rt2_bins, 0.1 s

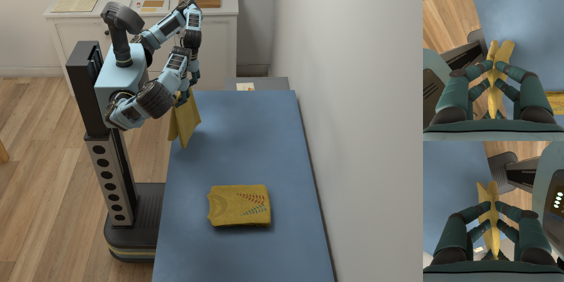R 251 -64 292, -18 4 -98, -95 26 18, 2, tips 19 -10 128, 19 8 129, -19 10 129, -19 -9 129. L 286 70 290, -17 5 -98, 95 -25 -18, 1, tips 17 10 129, 19 -8 129, -19 -10 130, -19 9 129. Base. Camera 462 -1359 1290, -4 73 -69, 100 3 -3

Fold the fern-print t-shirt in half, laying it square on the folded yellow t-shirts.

0 124 127 129 128 130 135 255 128 128 128 128 128 128 128 128 128 128 128 128 120 128 129 128 131 135 255 128 128 128 128 128 128 128 128 128 128 128 128 128 128 128
